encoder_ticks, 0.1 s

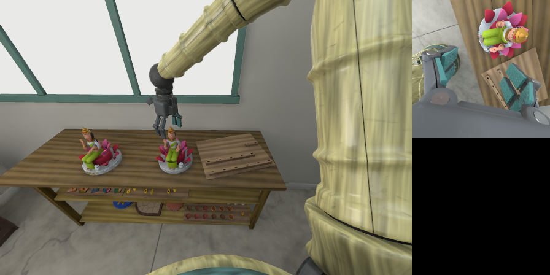R joints 147 12 30 104 -31 -52 1, 713 -50 319, 3 3 -100, 63 -78 -1, 90. Torso joints 642. Base. Head -19 38. Camera 131 -28 703, 75 -25 -61, -32 -95 0
3715,2180,2392,3229,1699,1454,2059,90,642,0,0,2048,1834,2478

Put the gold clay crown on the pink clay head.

3716,2180,2392,3231,1699,1455,2060,90,642,0,0,2048,1834,2478
